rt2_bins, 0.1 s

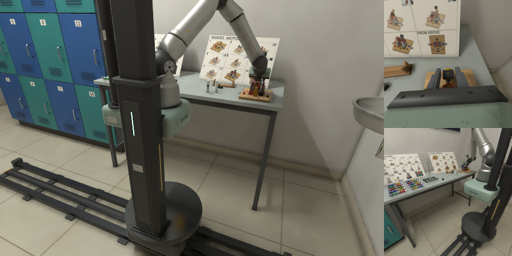R 593 -344 847, 84 1 -55, 1 -100 0, 35. Base. Camera -733 -447 1141, 83 33 -44, 38 -92 2

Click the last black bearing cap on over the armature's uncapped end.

0 128 131 136 128 129 126 175 128 128 128
